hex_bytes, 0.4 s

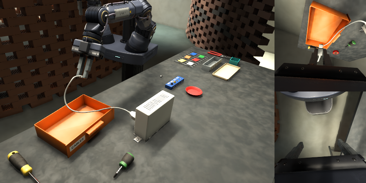R -247 257 1151, 0 100 0, 88 0 -48, 110. L -181 363 658, -20 83 -53, 95 3 -32, 15. Camera 566, 3 54 84, 100 -6 0

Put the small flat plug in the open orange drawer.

7FF8038008008007FF000979827AF17F98AD7F8FFF
